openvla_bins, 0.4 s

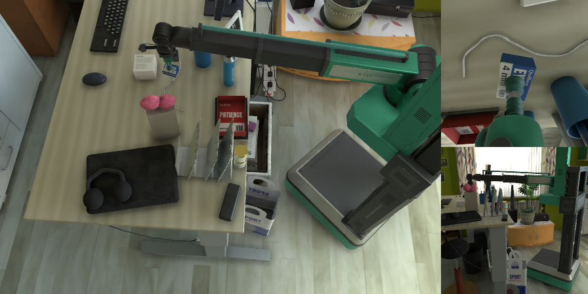R -198 -310 1573, 1 42 91, -8 -90 42, 0. Camera 2346, -1 -42 -91

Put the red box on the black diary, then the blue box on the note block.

64 94 137 128 128 128 0
